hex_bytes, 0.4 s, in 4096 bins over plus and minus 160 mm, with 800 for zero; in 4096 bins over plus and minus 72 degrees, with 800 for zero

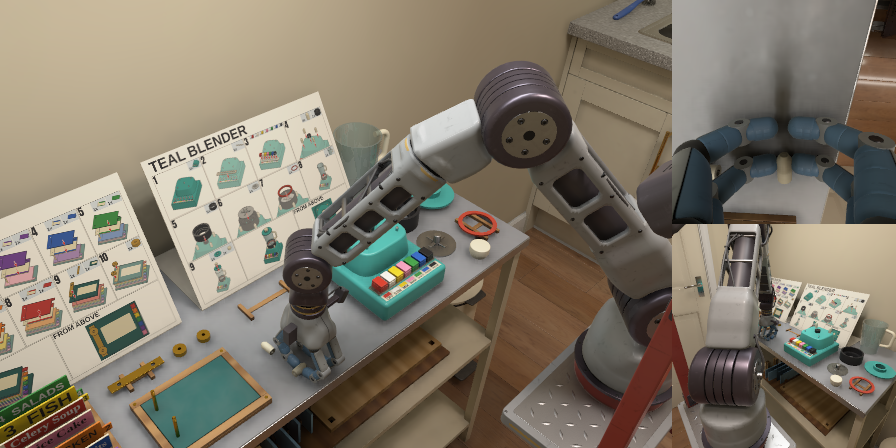R -26 926 735, 0 100 0, 74 0 -67, 8, tips 19 -12 131, 18 11 131, -18 13 131, -18 -14 131. Base. Camera 924, 2 63 77, 100 -2 0

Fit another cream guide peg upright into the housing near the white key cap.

800800800800800800FFF8018637B480075778A80075377D8008B377C800800800
